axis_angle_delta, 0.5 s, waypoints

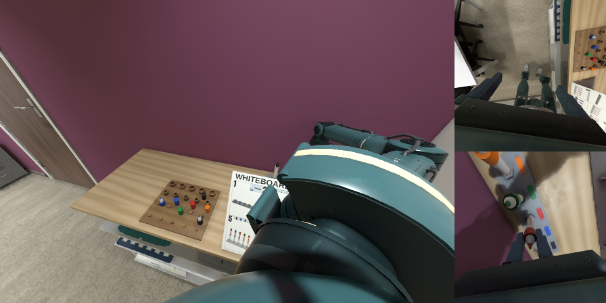R 111 -740 136, 1 0 -100, -18 98 0, 24. L 393 140 443, 0 0 -100, 0 -100 0, 110. Base. Head -52 36. Camera 83 -69 632, 50 -64 -59, -79 -62 0

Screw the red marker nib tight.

right position: 0.0 0.0 0.0; rotation: 0.02 -0.02 1.00 6.4; gripper: 3.9
left position: 0.0 0.0 0.0
base: 0.0 0.0 0.0
